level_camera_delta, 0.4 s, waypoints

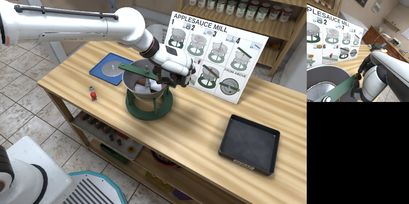R 60 546 514, 3 100 1, 99 -3 10, 15, tips 25 41 155, 24 92 156, 9 62 105, -14 57 93, -31 55 85. Base. Camera 729, -3 79 61, 100 3 0

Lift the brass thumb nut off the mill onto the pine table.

R499499500499577500500t500500500i500500500m500500500r500500500l500500500 B500500500
